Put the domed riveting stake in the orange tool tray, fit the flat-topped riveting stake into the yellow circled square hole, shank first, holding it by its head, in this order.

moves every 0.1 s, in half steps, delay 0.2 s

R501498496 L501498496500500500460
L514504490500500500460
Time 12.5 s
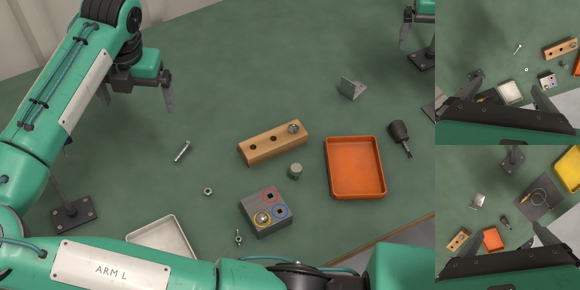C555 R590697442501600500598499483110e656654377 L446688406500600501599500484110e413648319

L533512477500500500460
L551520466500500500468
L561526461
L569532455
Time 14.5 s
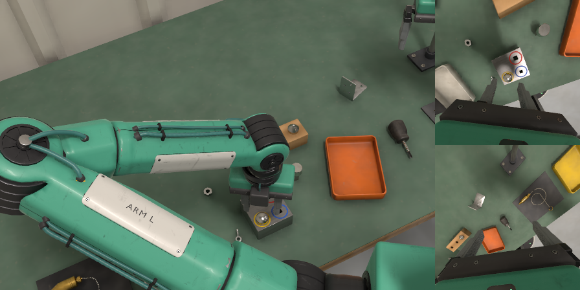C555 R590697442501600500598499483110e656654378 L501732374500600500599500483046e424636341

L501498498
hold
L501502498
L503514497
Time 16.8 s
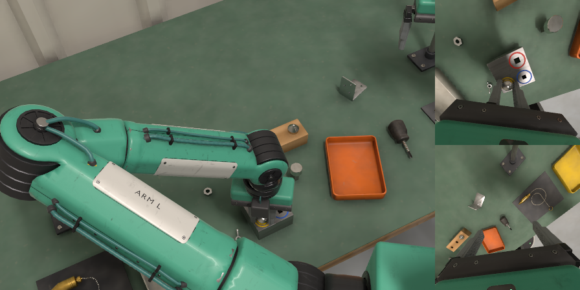C555 R590697442501600500598499483110e656654378 L501740373501600500599499483024e426638346

L504444501
L522444509
L545450523
L565466538499500502500
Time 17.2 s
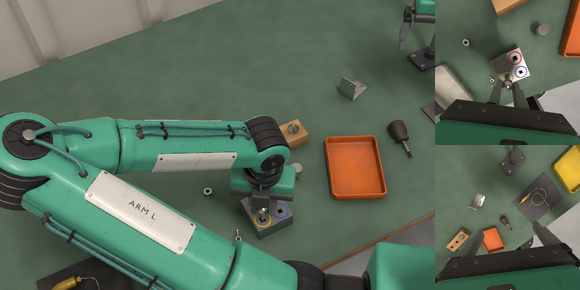C555 R590697442501600500598499483110e656654377 L502730374501600500599499483024e425635341

L581484547
L586496551e587470587
L585498550e572504584
L585498550e560526582
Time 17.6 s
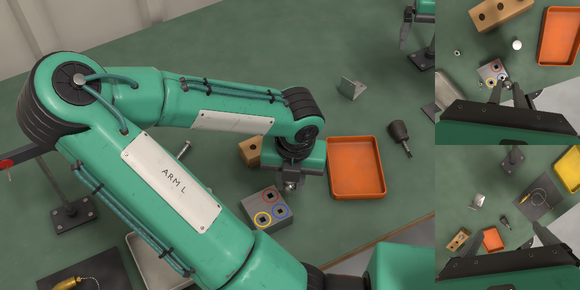C555 R590698442501600500598499483110e656654378 L519724385499600499599501483024e445621358

L584498552e561528577
L586500551e563530573
L586504551e566532568
L576518545e567530559
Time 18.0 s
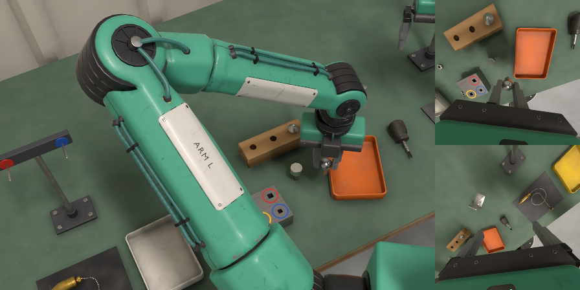C555 R590697442501600500598499483110e656654378 L535724395499600499599500483024e456624371

L563534539e550554558
L540548526e526570550
L519554512e511568537
L505548504e503552524
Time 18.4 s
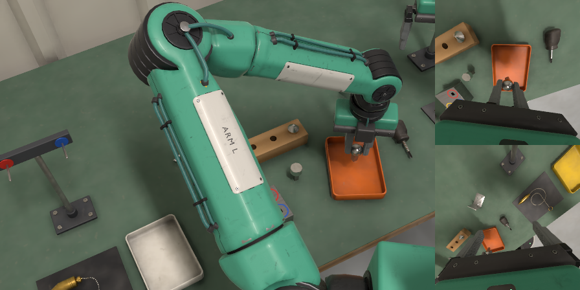C555 R590697442501600500598499483110e656654377 L552732405499600499599500483024e470636387

L500538500e501538517
L499526497
L499516497
L499508497
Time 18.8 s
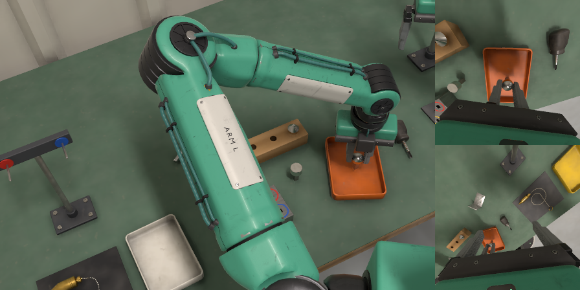C555 R590697442501600500598499483110e656654377 L552740406500600500599500483024e471644391

L499504497501500498522
hold
hold
hold
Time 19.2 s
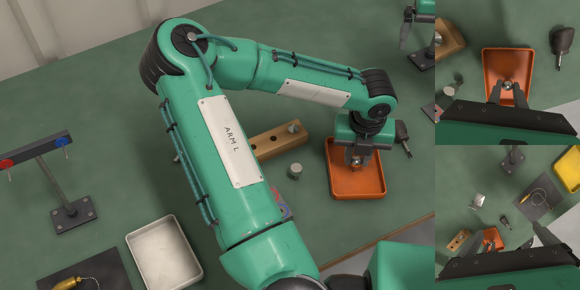C555 R590697442501600500598499483110e656654377 L552742406501600500599499483036e470645391

hold
hold
hold
L504478499
L503458499501500503500
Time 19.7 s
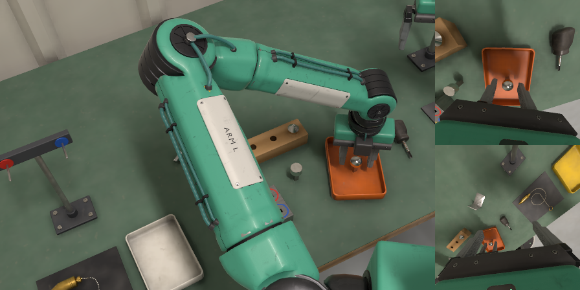C555 R590697442501600500598499483110e656654377 L552742406501600500599499483046e470645391

L489446496
L473444493
L448456492e443494467
L425474491e423506458
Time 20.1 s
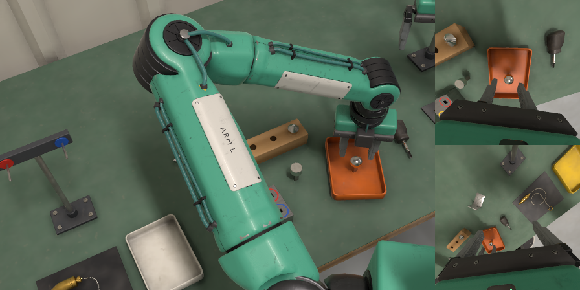C555 R590697442501600500598499483110e656654378 L549732406500600501599500484046e466639387

L415490489e427500453
L415498489e436490450
L426506489e445500457
L440514489e459502466
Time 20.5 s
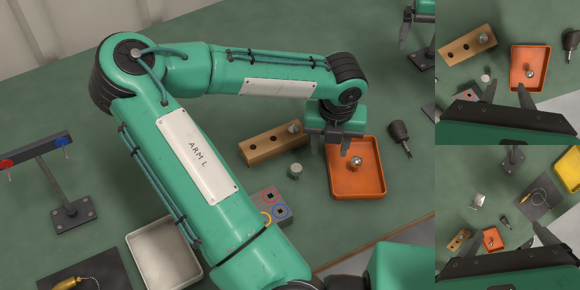C555 R590697442501600500598499483110e656654377 L532729404500600501599500483046e450639376

L458524493e483496482
L477528495e497498497
L490518497e501502503
hold
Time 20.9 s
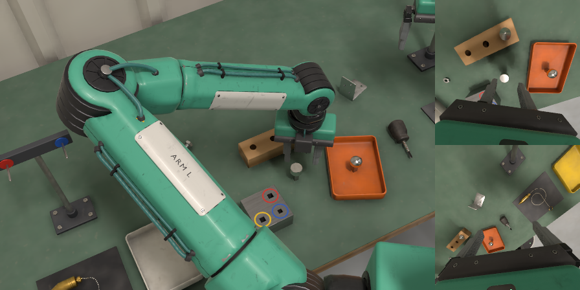C555 R590697442501600500598499483110e656654377 L522733402500600500599500483046e444639371

hold
hold
hold
hold
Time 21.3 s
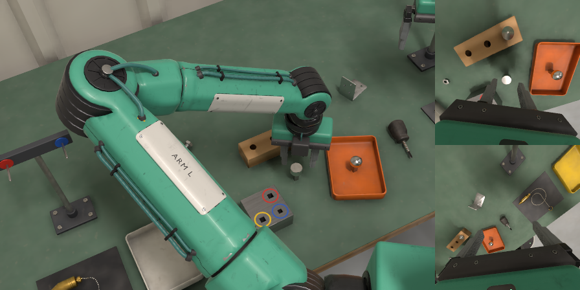C555 R590697442501600500598499483110e656654377 L521735402500600500599500483046e444639371

hold
L503496497
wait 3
L501512498
L499526497
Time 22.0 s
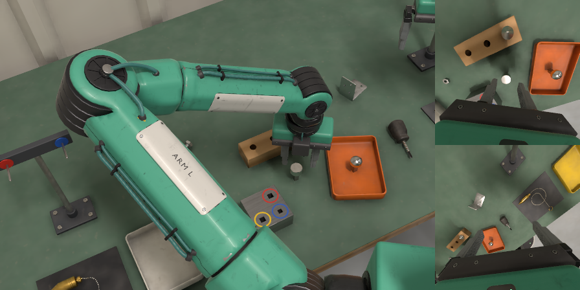C555 R590697442501600500598499483110e656654377 L521734402500600500599500483046e444639371

L498528499
L498524499
L499520497
L499516497
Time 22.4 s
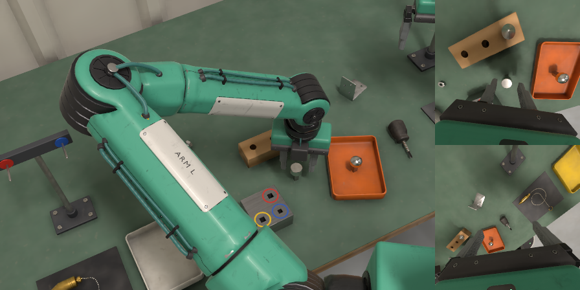C555 R590697442501600500598499483110e656654377 L521740402500600500599500483046e445641373

L501508498
hold
hold
L501498496500500500460
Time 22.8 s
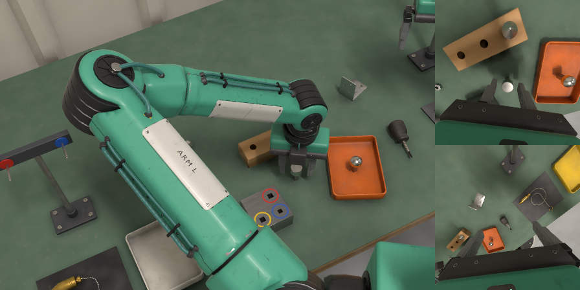C555 R590697442501600500598499483110e656654377 L520743402500600500599500483046e445642373

L501498498500500500460
L501498498500500500464
hold
hold
hold
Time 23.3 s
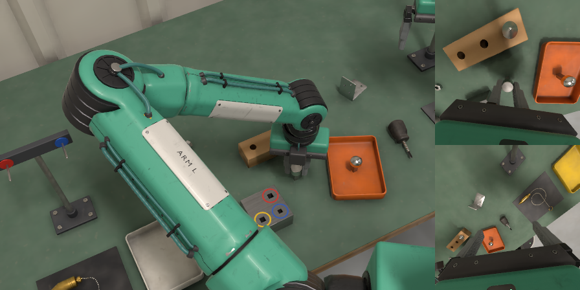C555 R590697442501600500598499483110e656654377 L520743402500600500599500483024e445642373

L503482497
L503466497
L501454498
L499444496
L492440485500498500500e478488472
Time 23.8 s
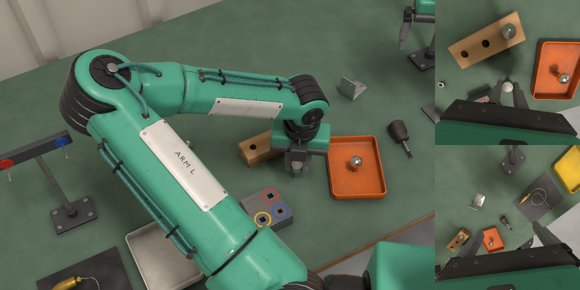C555 R590697442501600500598499483110e656654377 L520737402500600500599500483024e444639371

L481442469500494500500e466496462
L467458445500494500500e453504449
L456476429499494502500e443520442
L451490423499494502500e439534436
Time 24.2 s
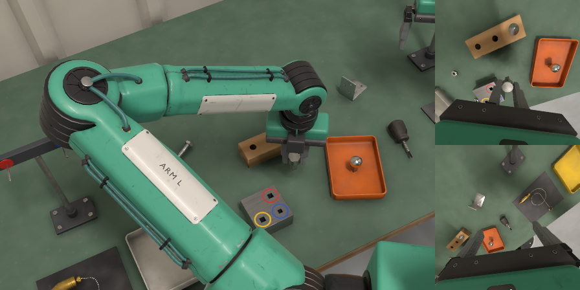C555 R590697442501600500598499483110e656654377 L517726398500600501599500486024e439638365

L451498423500494500500
L457504431500494500500
L464508442497494501500
L474514458
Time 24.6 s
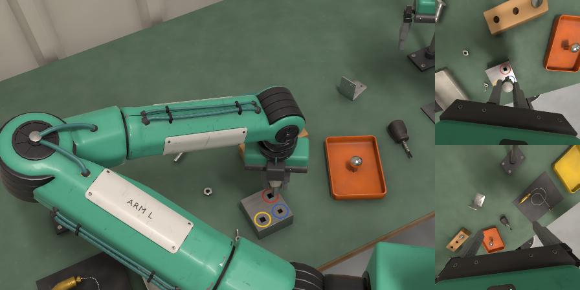C555 R590697442501600500598499483110e656654377 L506725380501600501600499491024e422648346

L483520474
L492522487
L497518495
L501510498
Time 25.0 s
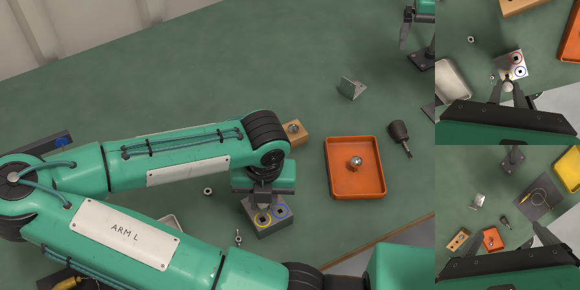C555 R590697442501600500598499483110e656654377 L501729374500600500600500493024e417655340

hold
hold
hold
hold
L504500495499496502500
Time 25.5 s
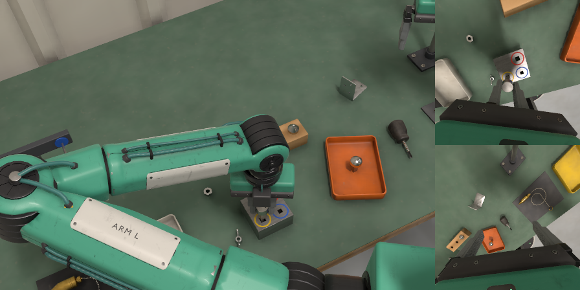C555 R590697442501600500598499483110e656654378 L501731373500600500600500492024e417656340

L504504493497494501500
L504508495
L503508499
L501508498
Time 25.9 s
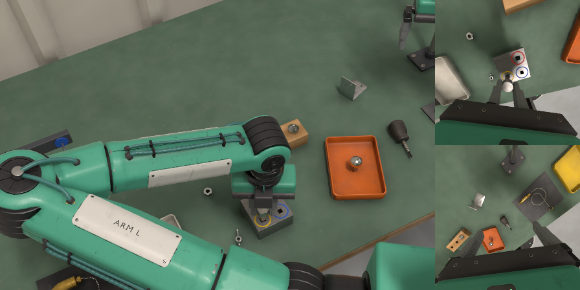C555 R590697442501600500598499483110e656654377 L502732373500600498600500495024e418655341

L501512496
L502518494
L502522494
L502520494
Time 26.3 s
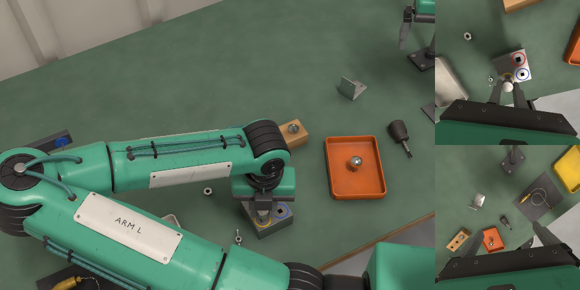C555 R590697442501600500598499483110e656654378 L501735373499600499600501495024e418655342

L502520494
L502514494
L502508494
hold
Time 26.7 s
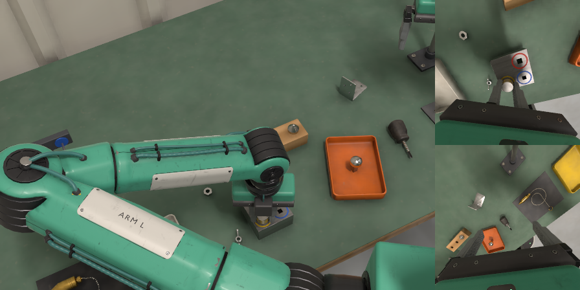C555 R590697442501600500598499483110e656654377 L501740373500600499600500495024e419655344

hold
hold
L502500494500500500532
Le499504502
hold
